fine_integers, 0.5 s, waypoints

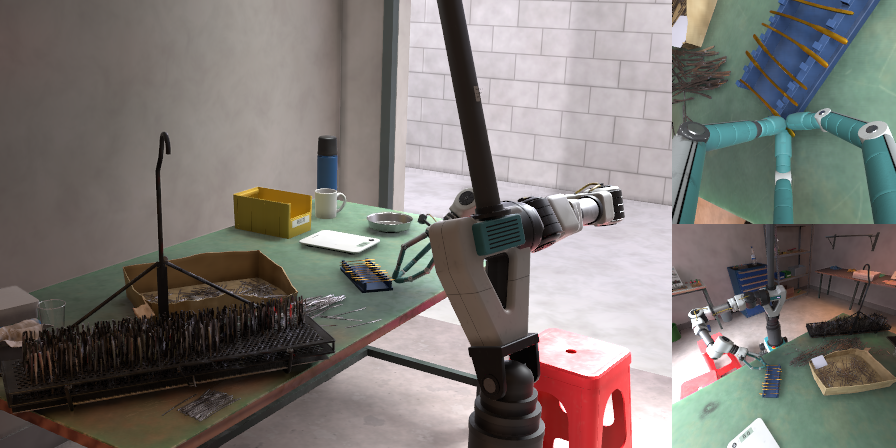R 584 -254 33, 30 68 -67, -27 -61 -75, 1, tips 0 -5 199, 8 4 199, -7 3 200. Base. Camera -1056 1460 843, 71 -65 -27, -67 -74 1
58435,-25401,3346,-22612,4745,-2148,137,0,-475,19918,811,410,19935,-679,299,19984,0,0,0

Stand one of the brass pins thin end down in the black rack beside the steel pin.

58459,-25235,5922,-22614,4749,-2150,0,0,-348,19912,468,246,19845,-360,186,19897,-4,-2,0
